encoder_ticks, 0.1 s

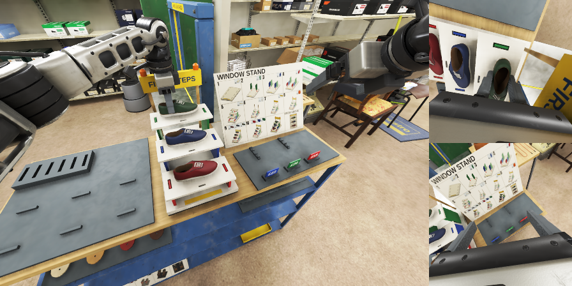R joints 107 72 -81 124 -106 81 54, 467 -281 1182, 68 1 -74, 0 -100 -1, 110. L joints 92 18 -80 52 -95 99 144, 589 157 1061, 1 0 -100, 94 35 1, 32. Torso joints 459. Base. Camera 122 1 1336, 72 0 -69, 1 -100 0
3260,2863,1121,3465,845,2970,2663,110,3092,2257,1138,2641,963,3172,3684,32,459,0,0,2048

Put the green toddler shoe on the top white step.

3260,2863,1121,3465,845,2970,2663,110,3087,2264,1137,2655,959,3164,3692,0,459,0,0,2048
